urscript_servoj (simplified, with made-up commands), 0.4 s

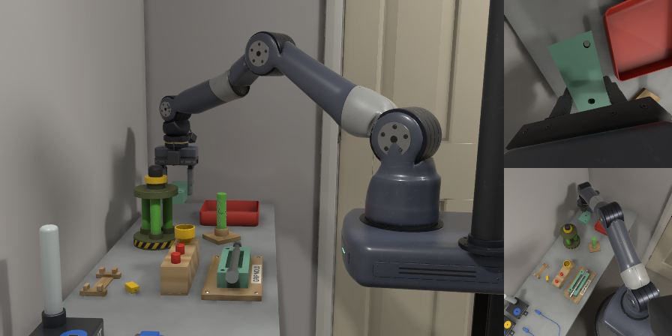R joints 30 68 41 0 71 57, 611 -317 90, 0 0 -100, -100 -5 0, 58. Torso joints 532. Base. Camera 234 1063 402, 12 -98 -17, -99 -12 1
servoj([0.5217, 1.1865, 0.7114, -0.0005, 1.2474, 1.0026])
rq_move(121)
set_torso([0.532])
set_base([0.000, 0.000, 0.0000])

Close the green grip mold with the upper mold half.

servoj([0.5048, 1.0002, 0.9020, -0.0019, 1.2442, 0.7609])
rq_move(144)
